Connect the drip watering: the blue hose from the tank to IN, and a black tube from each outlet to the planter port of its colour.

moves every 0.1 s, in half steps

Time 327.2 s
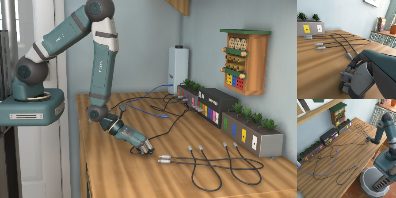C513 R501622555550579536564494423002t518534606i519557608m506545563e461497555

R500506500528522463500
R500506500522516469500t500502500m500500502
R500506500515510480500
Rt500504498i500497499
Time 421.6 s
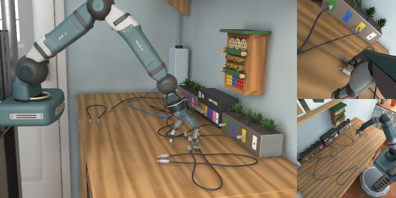C513 R535616564479598501598521494052t515502625i515592626m506544575e460493566

R546500509500498500500
R546498506
R546500502
R543494498
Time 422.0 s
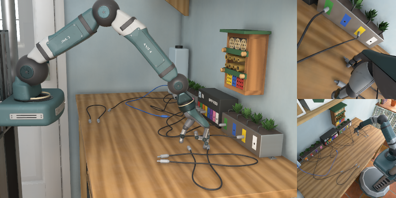C513 R546616566479598501598521495051t515502625i515592626m506544575e464498566

R535484497
R516462498
R497442500
R490438500
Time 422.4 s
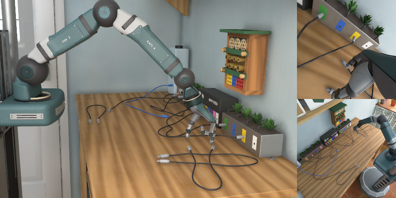C513 R550609566479598501598521495051t515502625i515592626m506544575e463497566

R491450501
R496474501
R498490501
hold
